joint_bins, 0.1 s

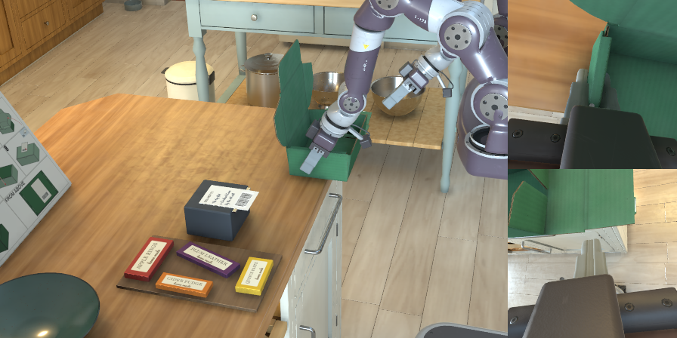R joints 28 4 60 125 -43 -52 6, 351 -209 60, 66 25 -70, 17 -97 -18, 0. L joints -12 34 23 112 21 -17 -9, 491 120 33, 48 1 -88, 1 -100 0, 13. Torso joints 781. Base. Camera 65 1664 983, 30 -81 -51, -95 -32 -5

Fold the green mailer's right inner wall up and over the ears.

133 132 132 124 125 124 124 0 128 128 128 128 127 128 129 19 128 128 128 128
